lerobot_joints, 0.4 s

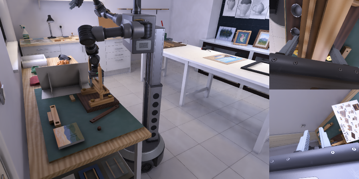R joints 109 57 -52 104 -79 15 -9, 548 -278 718, 60 62 -51, 0 -63 -78, 28. L joints 89 6 -126 109 -57 -12 116, 403 90 143, 0 1 -100, 96 27 0, 83. Torso joints 919. Base. Camera 463 1443 736, -24 -87 -43, -96 26 1
{"right_j1.pos": 108.9, "right_j2.pos": 56.9, "right_j3.pos": -51.7, "right_j4.pos": 104.3, "right_j5.pos": -79.1, "right_j6.pos": 15.2, "right_j7.pos": -9.5, "right_grip.pos": 25, "left_j1.pos": 89.3, "left_j2.pos": 5.9, "left_j3.pos": -125.8, "left_j4.pos": 109.3, "left_j5.pos": -56.6, "left_j6.pos": -11.7, "left_j7.pos": 115.6, "left_grip.pos": 75, "t1.pos": 918.8, "forward.pos": 0.0, "left.pos": 0.0, "turn_left.pos": 0.0}

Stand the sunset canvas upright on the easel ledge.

{"right_j1.pos": 108.9, "right_j2.pos": 56.9, "right_j3.pos": -51.7, "right_j4.pos": 104.3, "right_j5.pos": -79.1, "right_j6.pos": 15.3, "right_j7.pos": -9.4, "right_grip.pos": 25, "left_j1.pos": 90.3, "left_j2.pos": 6.0, "left_j3.pos": -125.2, "left_j4.pos": 110.5, "left_j5.pos": -57.3, "left_j6.pos": -11.1, "left_j7.pos": 116.6, "left_grip.pos": 82, "t1.pos": 918.8, "forward.pos": -0.1, "left.pos": 0.0, "turn_left.pos": 0.0}
